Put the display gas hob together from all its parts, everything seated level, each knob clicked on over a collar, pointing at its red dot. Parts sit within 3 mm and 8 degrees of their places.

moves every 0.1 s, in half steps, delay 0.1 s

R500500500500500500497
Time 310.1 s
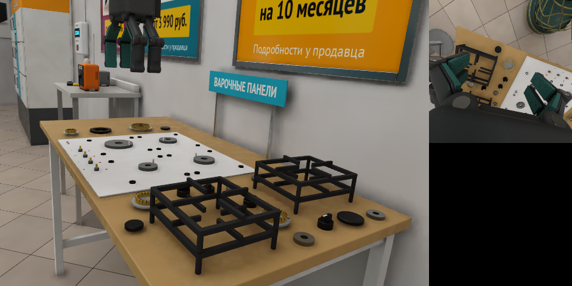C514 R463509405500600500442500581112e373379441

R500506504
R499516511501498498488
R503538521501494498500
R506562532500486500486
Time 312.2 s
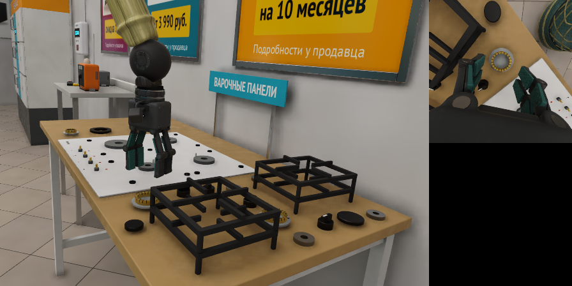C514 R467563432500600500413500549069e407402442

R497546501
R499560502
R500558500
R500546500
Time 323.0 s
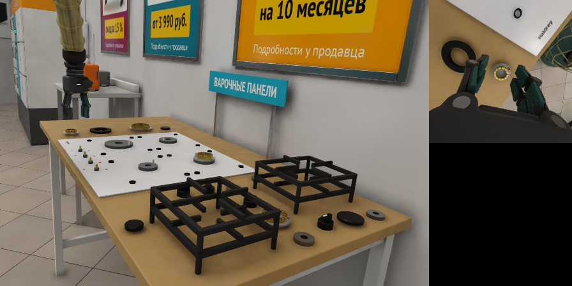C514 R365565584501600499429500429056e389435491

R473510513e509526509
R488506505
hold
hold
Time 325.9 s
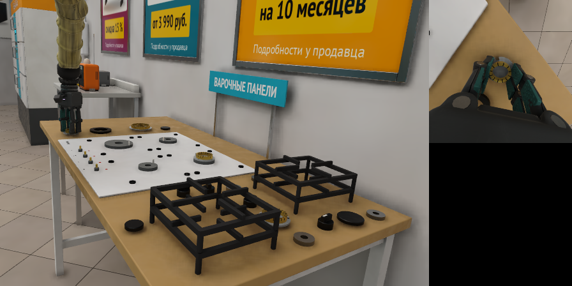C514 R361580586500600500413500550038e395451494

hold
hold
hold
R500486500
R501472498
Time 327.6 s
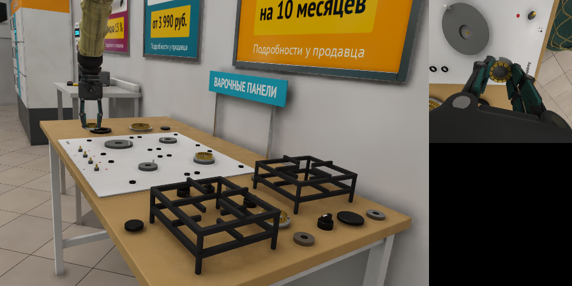C514 R396566552500600501409500460038e431444454

R565500437498438499500e547514425
R565498437500438500500e544514421
R565496437500438500500e540514420
R566498435498438499500e536514420
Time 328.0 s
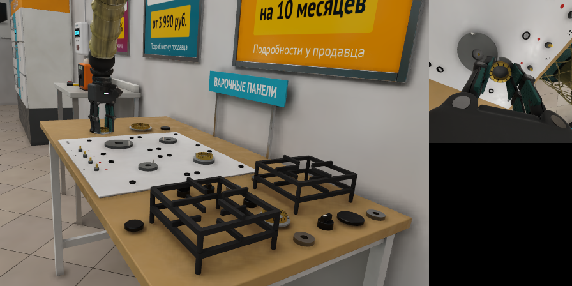C514 R410566538500600501437500422038e441447436

R565498437498438499500e532516422
R565498437498438499500e530516419
R565498437500438500500e526518421
R565498437500438500500e522516420
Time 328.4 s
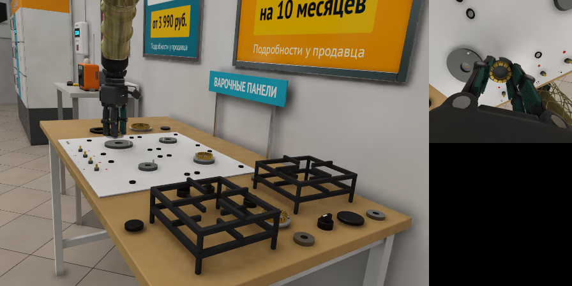C514 R425565523500600500480500402038e448451418

R565500437500438500500e519516422
R565502437498438499500e516518423
R567502433498440499500e513516420
R568506431500444500500e511518420
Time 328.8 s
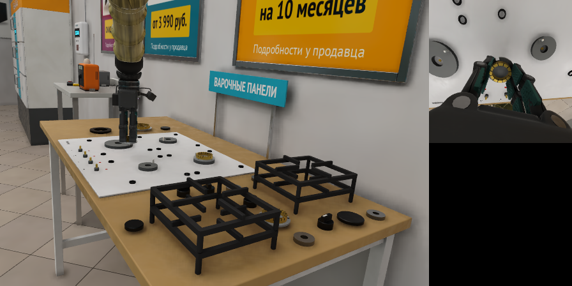C514 R440566509500600500527500404038e452455400

R563510437501458498500e507518432
R555514447499474497500e505518445
R541514462498486499500
R526514475
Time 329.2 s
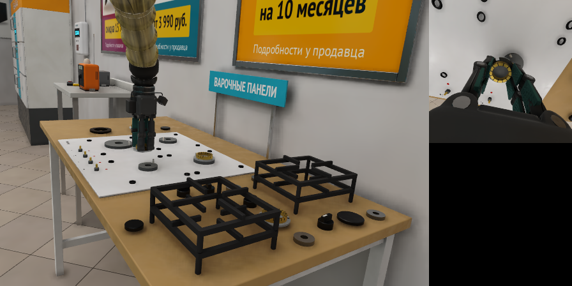C514 R454569495500600500553500415038e453459387

R514514485
R508514493
R504510497
R500506500
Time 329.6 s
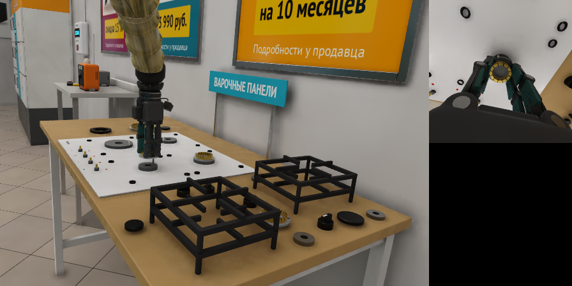C514 R457571493500600500554500416038e453460386

R500502500
hold
hold
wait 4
R497502501500498500500
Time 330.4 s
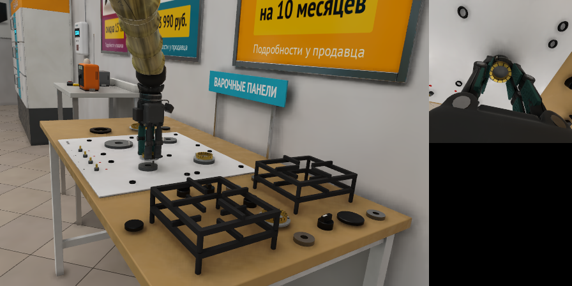C514 R457572493500600500553500416038e453460386

R496504500
R495506497
R496506498
R498508499
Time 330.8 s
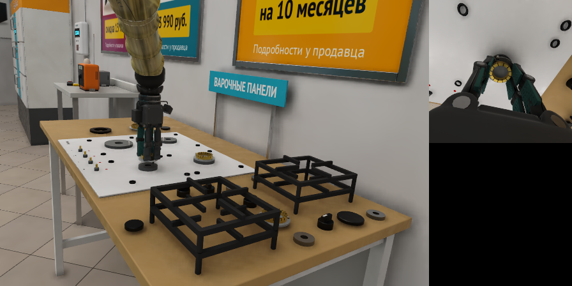C514 R456573493500600500554500416038e454461386

R498510499
R497510501
R499508502
R499508502
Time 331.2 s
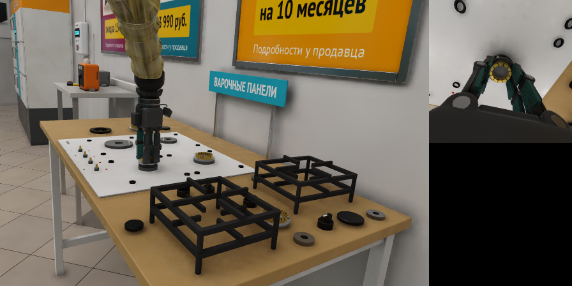C514 R456576493500600500554500416038e454461387

R499508502
R500508500
R500506500
R500504500e502510496
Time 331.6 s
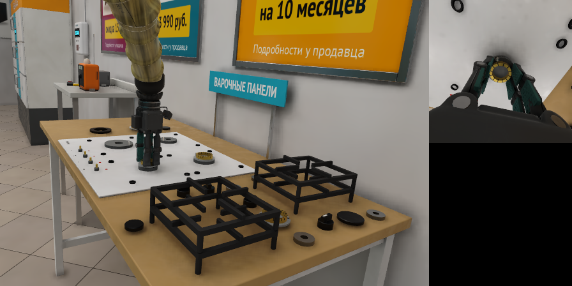C514 R456577493500600500554500416038e454462387

hold
hold
hold
R497502501500500500514
R497500501
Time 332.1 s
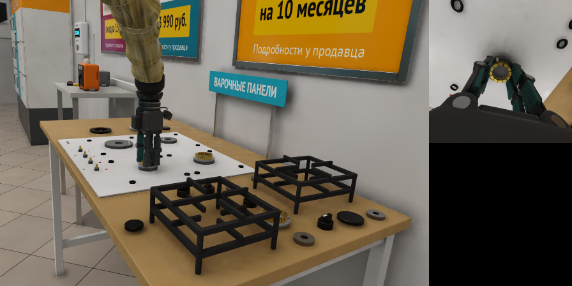C514 R456577493500600500554500416038e454463386

hold
R500498500
hold
hold
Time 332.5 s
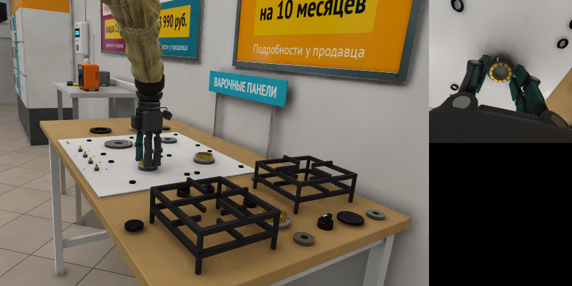C514 R456577493500600500554500416052e454463386

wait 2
R500488500
R503476499
R522468491
R547468479500504500500
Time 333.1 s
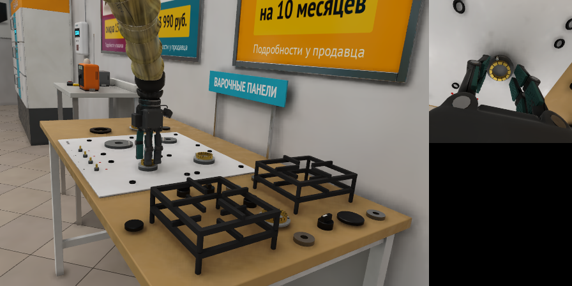C514 R457574492500600500554500416052e454461385

R568478467500514500500e497500465
R582488461500526500500e498508463
R589494460500532500500e499510466
R589494462500534500503e499508475
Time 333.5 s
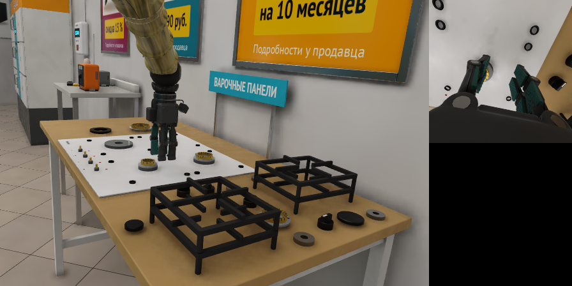C514 R473570485500600500542501409052e453462377

R585496460498534499503e499508479
R585498460499536497500e499506484
R587498461501536498500e500508487
R587498461500534500500e501512489
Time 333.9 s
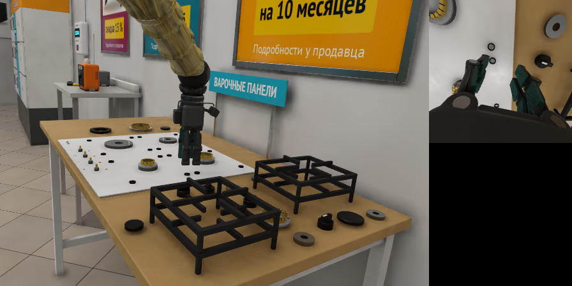C514 R492569476500600500516500401055e453464373

R587502461498534499500e501512494
R584502462499532497500e503512499
R575504466501522498500e504514502
R564508471501512498500e504518504
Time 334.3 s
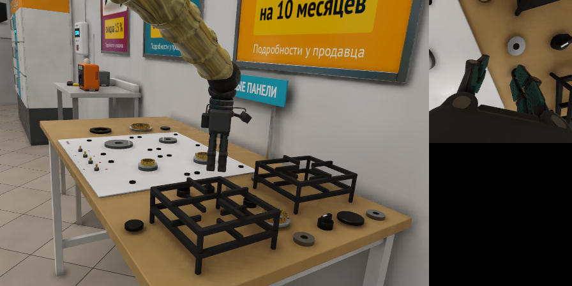C514 R511570467500600500492500400055e454467372

R541510480
R522510491498502499500
R508504497
hold
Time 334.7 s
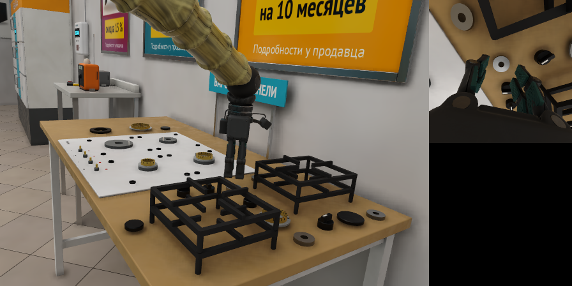C514 R520572464499600500488500401055e454469373

hold
hold
hold
hold
hold
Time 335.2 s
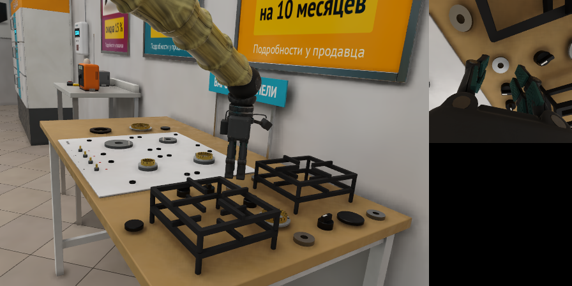C514 R520572463500600500488500401055e454469373

hold
R497498501
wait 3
R499510502
R497524501
R497538501
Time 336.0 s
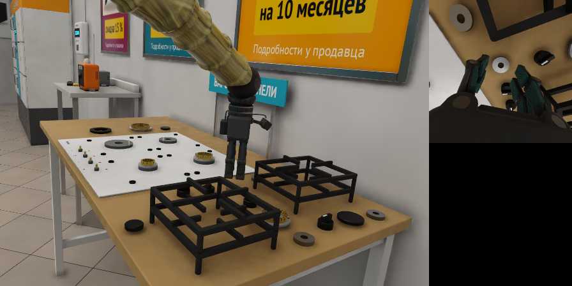C514 R519575464500600500488500401055e454470374

R500542500
R499532502
R497518501
R497508501
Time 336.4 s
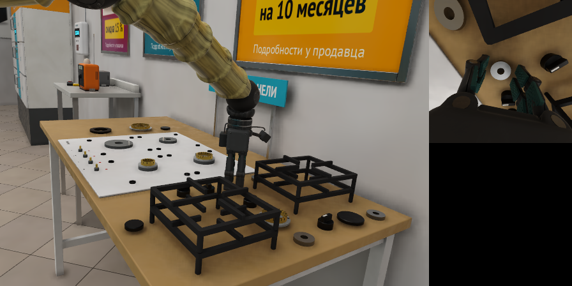C514 R519582463500600500488500401055e455473376

hold
hold
R499498502501500498460
R499498502501500498460
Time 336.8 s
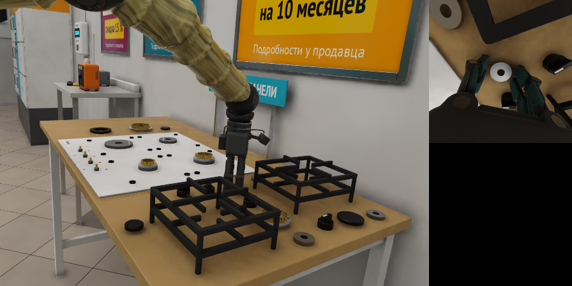C514 R519582464500600500488500401055e455473376

R497498501500500500460
R497498501500500500460
hold
R500498500
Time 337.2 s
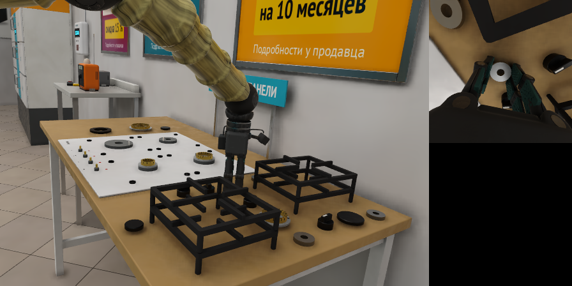C514 R519582464500600500488500401037e455473375

hold
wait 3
R499486502
R497472501e498494490
R483454503
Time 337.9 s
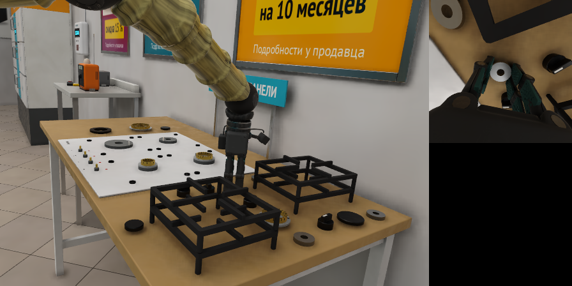C514 R519580464500600500488500401037e455472374

R464444504
R434454512
R409474517e491474473
R396488520e492480476
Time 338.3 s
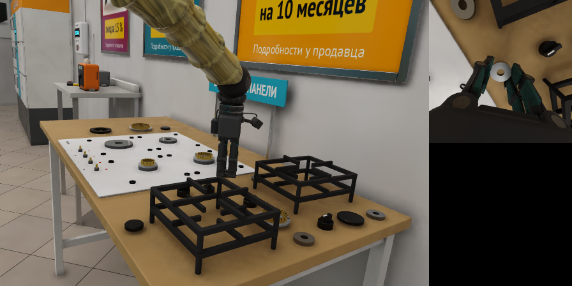C514 R509571465501600500488501401037e453465369

R394494519e493482483
R394498519e494482490
R394500521e496484496
R394502521e496486498
